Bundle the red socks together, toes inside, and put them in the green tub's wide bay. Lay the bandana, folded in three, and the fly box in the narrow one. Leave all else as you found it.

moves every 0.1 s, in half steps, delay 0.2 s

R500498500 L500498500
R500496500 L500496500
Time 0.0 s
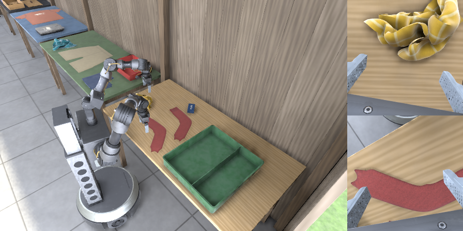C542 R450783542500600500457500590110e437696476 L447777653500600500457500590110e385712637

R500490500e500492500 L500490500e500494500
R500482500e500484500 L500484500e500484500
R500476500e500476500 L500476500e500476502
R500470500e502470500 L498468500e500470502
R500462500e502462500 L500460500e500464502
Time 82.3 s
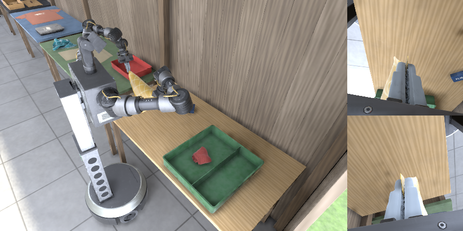C542 R478731545482594528416500446002e511668467 L415732645518594471584501554003e344660687

hold
hold
L499498502
hold
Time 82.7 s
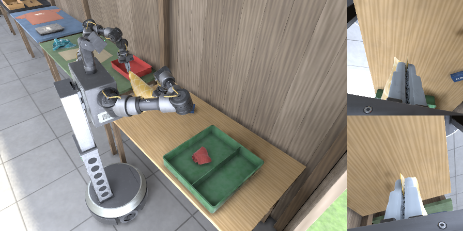C542 R479732545482594529416500446002e511668467 L415731645518594471584501554003e344660687

hold
hold
hold
hold
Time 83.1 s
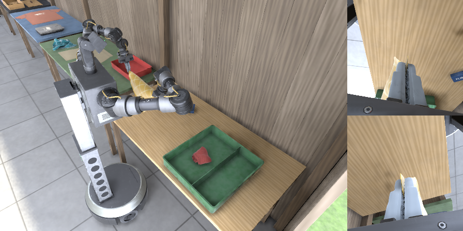C542 R479732545482594529416500446002e511668467 L415732645518594471584501554003e344660687

hold
hold
hold
hold
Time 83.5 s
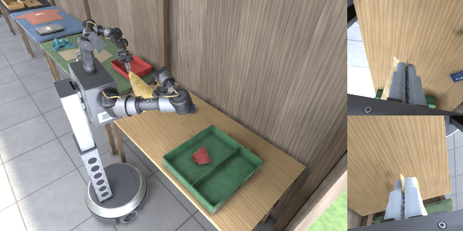C542 R479732545482594529416500446002e511668467 L415732645518594471584501554003e344660687

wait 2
R506540506 L507540504
R514582511 L518580509
R529602521 L533602519
R544598531 L547596527e549540512
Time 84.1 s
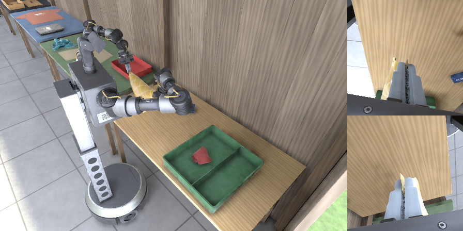C542 R479739546481594528416500446002e512673468 L416739645518594471585501553003e347664689

R556590536 L554590535e557536508
R561584539 L561584539e563534505
R565580539 L566580542
R567580543 L567578543
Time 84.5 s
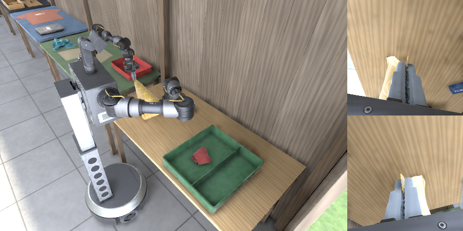C542 R488756552481594528416499446002e514683472 L425756651517594470585501553003e355670690

R569580544 L569578544
R571580545e503540547 L571580545
R570580543e500536548 L570580547
R569578544 L569578544
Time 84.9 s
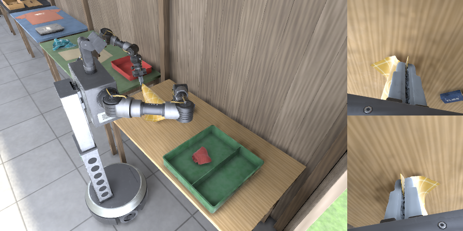C542 R501772560481594528416499446002e516693480 L438772659517594470585501553003e369678690

R569578544 L569578544
R569578544 L569578544
R569580544 L568580546
R569580544 L569580544
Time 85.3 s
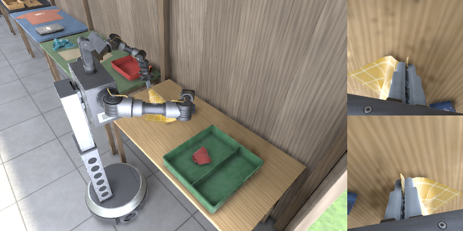C542 R515788568481594528416499446002e515701491 L452788668517594470585501553003e384688687

R571580545 L569580544
R566574542 L566574542
R544546528 L544548528
R519516512
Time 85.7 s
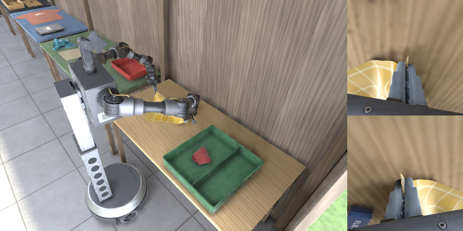C542 R528805577480594528416499446002e512710507 L465805676517594470585502553003e400701679

hold
R498494499
L500496500
hold
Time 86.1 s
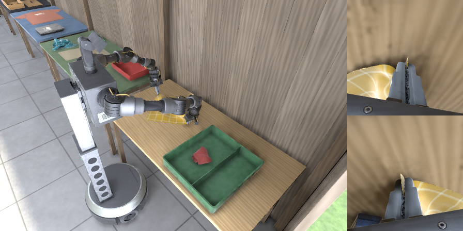C542 R532809579482594528416500446002e508715517 L469809679518594471585501553003e408708672

hold
hold
hold
hold
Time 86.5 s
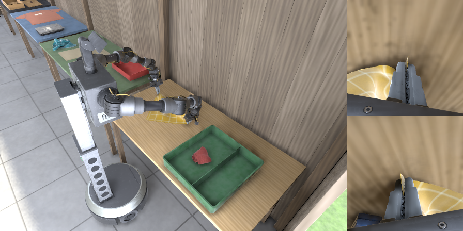C542 R532809580481594528416500446002e508715517 L469809679518594471585501553003e408708672

L501496498
hold
hold
hold
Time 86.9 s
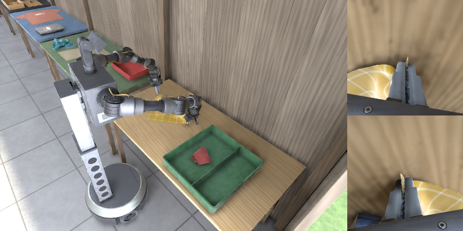C542 R532809579482594529416500446002e508715517 L469809679518594471585501553003e408708672

hold
R500496500500500500524
hold
R500498500
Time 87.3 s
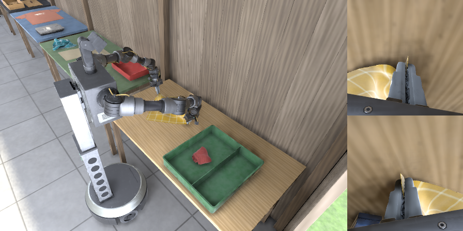C542 R532809579482594529416500446002e508715517 L469809678518594471585501553003e408708672

hold
hold
hold
R502476494
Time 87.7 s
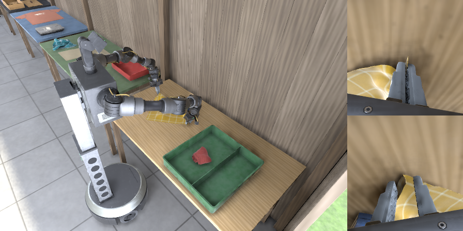C542 R532809579482594528416500446026e508715517 L469809679518594471585501553003e408708672

R507438485
R501414484499496497518
R480422490498492496500
R454446501496486495500e513458480
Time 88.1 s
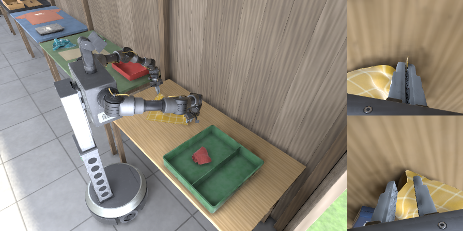C542 R533802578482594529416500446026e510711514 L469809679518594471585501553003e408708672

R432470513494482494500e504472493
R414488523493478493500e498484511
R403500528493476493500e494496527
R401504529492476490500
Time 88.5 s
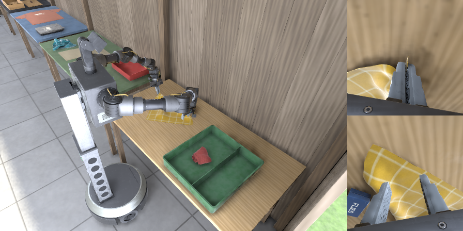C542 R523793579483596524421502438044e513703509 L469809678518594471585501553003e408708672

R399504528492476490500
R396504528492474490500
R397504531494474491500
R398506530494476491500
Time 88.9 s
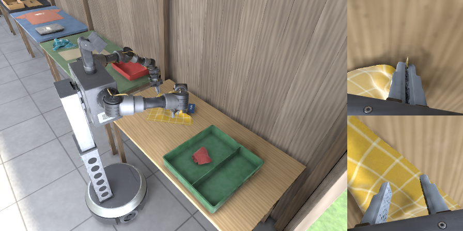C542 R501794585487598516435503424044e510702518 L469809678518594471585501553003e408708672

R397504531492476490500
R399504528492476490500
R398504530492474490500e453496584
R398506530492474490500
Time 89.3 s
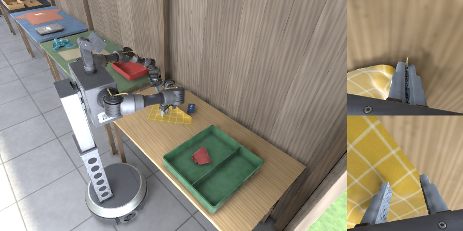C542 R483795591491599510447503415044e506703528 L469809679518594471585501553003e408708672

R398504530492476490500
R398504530494476491500
R398504530494476491500
R419504522493480493500
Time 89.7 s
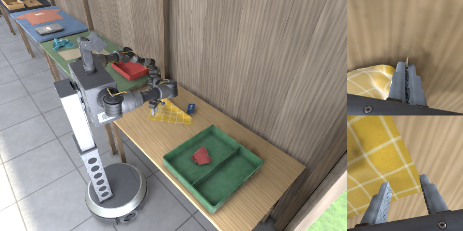C542 R463797597496600503462502407044e496703545 L469809679518594471585501553003e408708672

R457500511
R489498502
L501498498
R501498498
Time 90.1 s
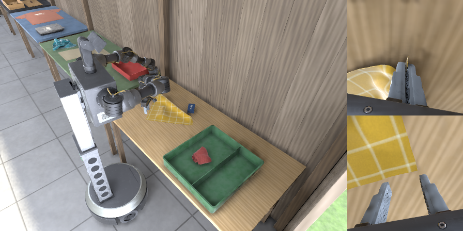C542 R449797601500600499473499404044e484704558 L469809679518594471585501553003e408708672

hold
hold
hold
hold
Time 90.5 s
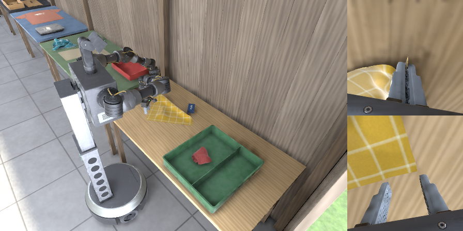C542 R450797601500600499473499404044e484704558 L469809678518594471585501553003e408708672

hold
hold
hold
hold
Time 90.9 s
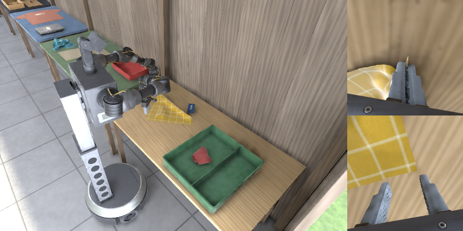C542 R450797601500600499473499404044e484704558 L469809679518594471585501553003e408708672

R502528501503496499496
R506558502503494499500
R506572502502494501500
R504562500
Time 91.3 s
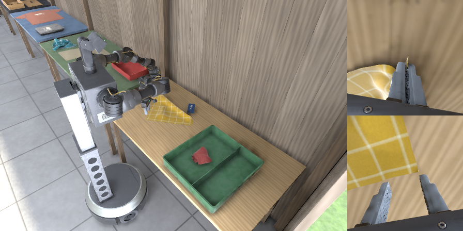C542 R450801601500600500474500403044e484705558 L469809679518594471585501553003e408708672

R503550499500498500500
R500540500e489520502
R500524500e494508501
R500508500501500498460e497504501
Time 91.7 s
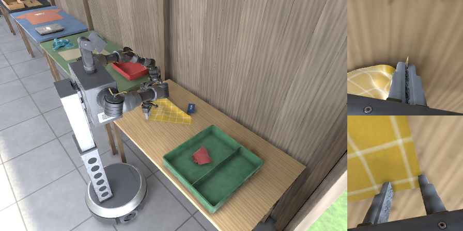C542 R451813601500600500477500403040e482714557 L469809679518594471585501553003e408708672

R502504504
R502504508
R502504508
R501502506
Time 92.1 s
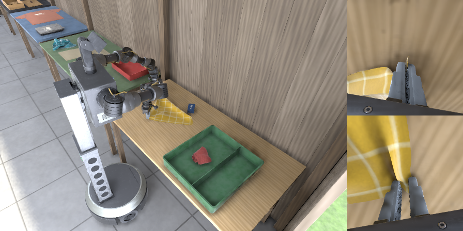C542 R451815602500600501477501403006e481715558 L469809678518594471585500553003e408708672

R501502506
R501502506
hold
hold
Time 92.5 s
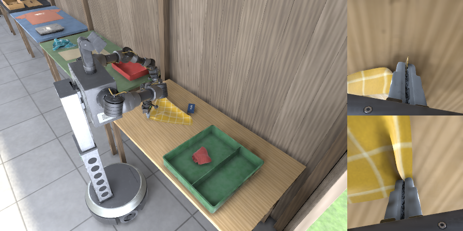C542 R451815603500600500477500403002e480715559 L469809678518594471585501553003e408708672

hold
R500456500502500501500 L499460502
R500410500502498501500 L497424505502500501500
R503380499503498499500 L497398508504500500500
R499378497503498499500 L493400503503500502500
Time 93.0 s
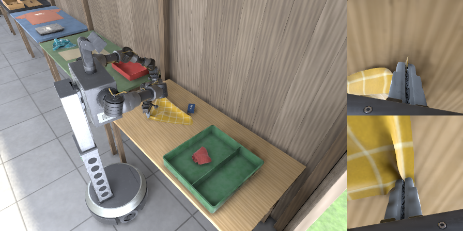C542 R451810603500600501477501403002e482710558 L469805679518594471584500554003e405703675

R498378499504498500500e520398494 L493398503505498503500
R500378500504496500500 L494398506505498503500
R501380503506496499500e507378493 L492394509508500503500
R499384502508496498500e505380484 L486392510511500505500
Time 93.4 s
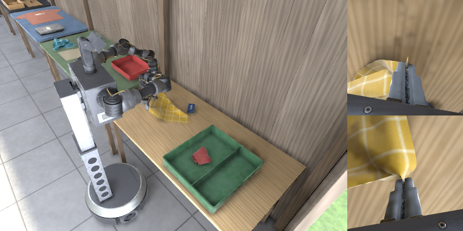C542 R451790603500600504478504402002e486698557 L468788680517595474584500554003e402692678

R498384503510494499500e505394477 L484388511513498506500
R498382506512494500500e507412471 L482384510515498507500
R500384507513494499500e506420468 L481386511515498507500
R500386507513492499500e502422468 L481386511516498508500
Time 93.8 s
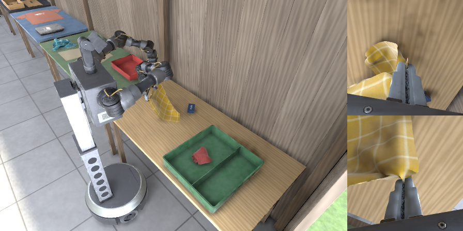C542 R451763604501599511482511402002e488671553 L465764682515597482584497555003e397673679

R502388508515492498500 L479386515517498506500
R501388510515492498500 L479388515519498507500
R501388510518492497500 L474388514521498509500e496420466
R500388512518490497500 L474390514522498510500e498416458
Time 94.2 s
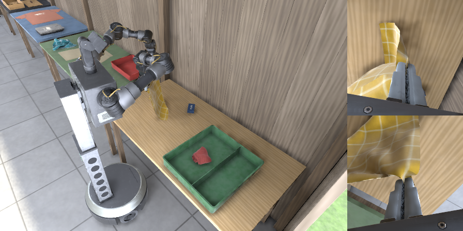C542 R451744605501598519487519403002e488659548 L462744684511599492583495555003e394661677

R501388510520490499500 L474388514522498510500e497416453
R501390510520490499500 L474390514522498510500e498424451
R501390513520490499500 L473390516522498510500e500426445
R501396513518490497500 L474396514521498509500e502428442
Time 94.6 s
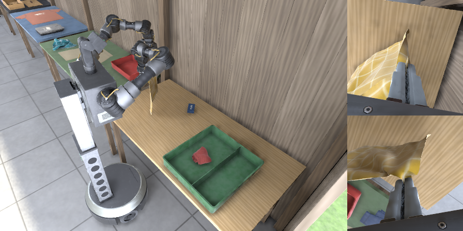C542 R451722608501595532493532405002e488647539 L457723688506600507583491555003e392645670

R500432507 L483432508515498507500
R500470504 L493470503
hold
hold
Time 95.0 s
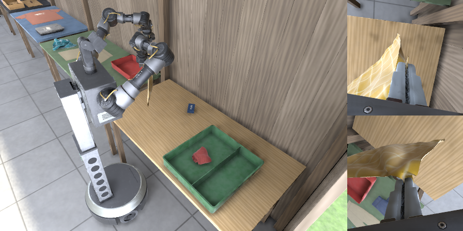C542 R451703609500591542499542409002e487638531 L452703690501598520583488555003e392631660

hold
hold
hold
R499498494
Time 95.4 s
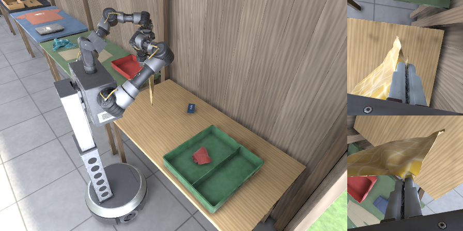C542 R451703610500591542499542409002e487638531 L452704691500598520583489555003e392631660

hold
hold
R500498500 L500498500
hold
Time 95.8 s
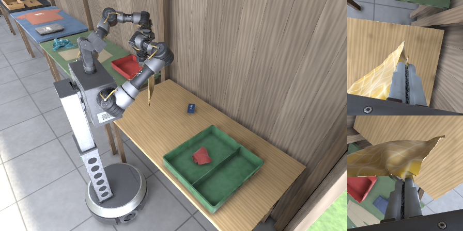C542 R451703610500591542499542409002e487638531 L452703690500598521583489555003e392631660

hold
hold
hold
hold
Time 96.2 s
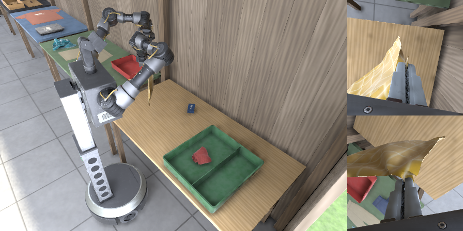C542 R451703610500591542499542409002e487638531 L452703690500598520583489555003e392631660

hold
hold
hold
hold
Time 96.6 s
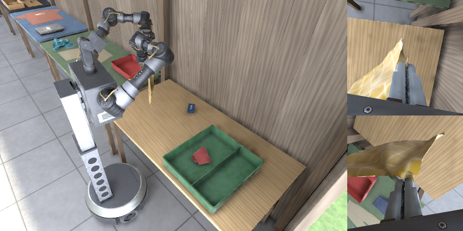C542 R451703610500591542499542409002e487638531 L452703690500598520583489555003e392631660

hold
hold
hold
hold
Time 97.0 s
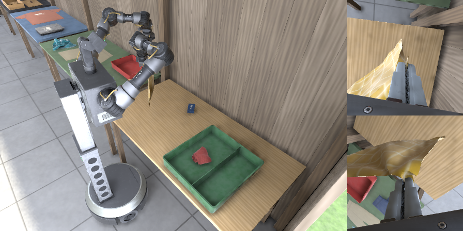C542 R451703610500591542499542409002e487638531 L452703690500598520583489555003e392631659

B500500498
B499500493
B497500486
B495500478
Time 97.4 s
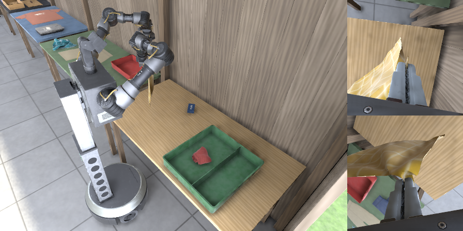C542 R451703610500591542499542409002e487638531 L452703690500598520583489555003e392631659

L502496497 B493500471
R501496494 B491500465
L500496496 B489500459
L499496497 B488500452
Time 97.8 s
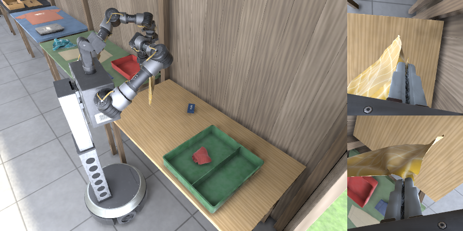C542 R454703603503591542493542410002e485638522 L461703684501598520586489549003e399631657

B487501447
L501496498 B486501441
B485501435
B484501431
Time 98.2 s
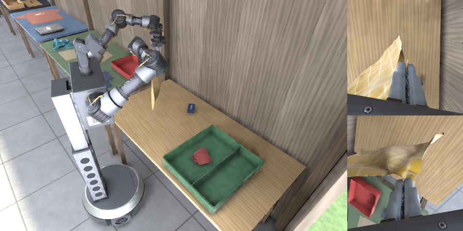C542 R459703588509591541480542412002e478638503 L477703666504598520592489536003e412631649

B482501426
L498498498 B481501423
R496496497 B481501421
B481502418
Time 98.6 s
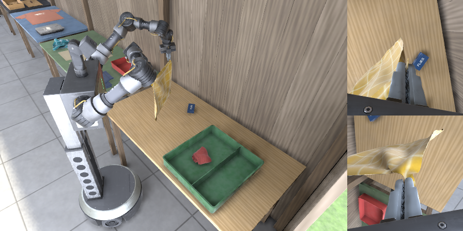C542 R462703565518591538462542418002e462638478 L496703638508598519598489516003e429631634

L500496500 B481502416
B480502416
B480502417
B481502418
